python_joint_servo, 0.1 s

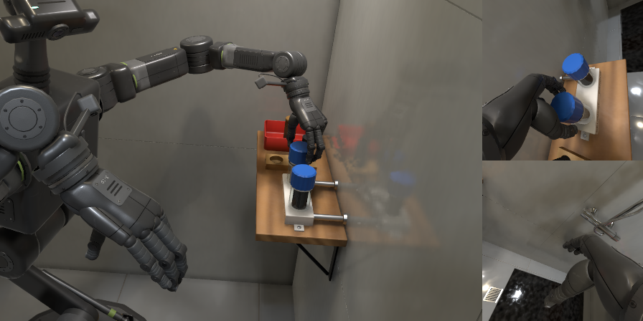R joints 128 77 -75 119 -88 98 -138, 400 -339 276, 0 0 -100, 100 0 0, 96, tips 15 -12 123, 21 106 124, 4 106 125, -13 107 122, -28 104 102. L joints 110 56 -92 83 108 -63 -21, 586 279 130, -1 0 -100, -69 72 1, 67, tips 16 -6 124, 24 -88 126, 6 -88 126, -10 -41 59, -22 -40 54. Torso joints 192. Base. Camera 592 -729 688, -14 85 -52, 98 19 6
right.servo_j([2.238, 1.345, -1.305, 2.071, -1.528, 1.708, -2.415])
right.gripper.move(0.096)
right.move_thumb(0.015, -0.012, 0.123)
right.move_index(0.021, 0.106, 0.124)
right.move_middle(0.004, 0.106, 0.125)
right.move_ring(-0.013, 0.107, 0.122)
right.move_little(-0.028, 0.104, 0.102)
left.servo_j([1.919, 0.977, -1.611, 1.450, 1.884, -1.103, -0.363])
left.gripper.move(0.067)
left.move_thumb(0.016, -0.006, 0.124)
left.move_index(0.024, -0.088, 0.126)
left.move_middle(0.006, -0.088, 0.126)
left.move_ring(-0.010, -0.041, 0.059)
left.move_little(-0.022, -0.040, 0.054)
torso.move(0.192)
base.move(0.000, 0.000, 0.000)

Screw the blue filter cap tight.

right.servo_j([2.245, 1.339, -1.300, 2.064, -1.524, 1.716, -2.416])
left.servo_j([2.043, 1.004, -1.746, 1.629, 1.581, -1.036, 0.281])
left.gripper.move(0.069)
left.move_thumb(0.015, -0.005, 0.124)
left.move_middle(0.006, -0.089, 0.126)
left.move_ring(-0.010, -0.040, 0.063)
left.move_little(-0.021, -0.040, 0.057)
torso.move(0.189)
